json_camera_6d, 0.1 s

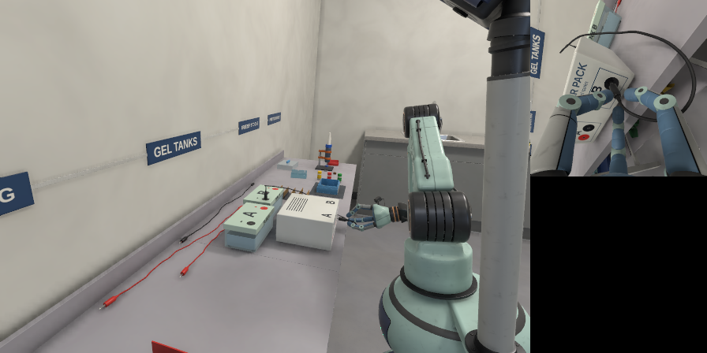R 343 174 1183, -91 18 37, 25 96 14, 20, tips 0 -17 145, 17 8 146, -16 9 146. Base. Camera 542, 3 -96 -29
{"arm": {"position": [0.343, 0.174, 1.183], "rotation": [0.333, -0.215, 0.918, 0.246, 0.960, 0.136], "gripper": 0.020, "thumb": [0.000, -0.017, 0.145], "index": [0.017, 0.008, 0.146], "middle": [-0.016, 0.009, 0.146]}, "base": [0.000, 0.000, 0.000]}

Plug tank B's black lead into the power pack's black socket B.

{"arm": {"position": [0.347, 0.174, 1.182], "rotation": [0.315, -0.212, 0.925, 0.198, 0.968, 0.154], "gripper": 0.024, "thumb": [0.000, -0.019, 0.146], "index": [0.018, 0.009, 0.146], "middle": [-0.018, 0.011, 0.146]}, "base": [0.000, 0.000, 0.000]}
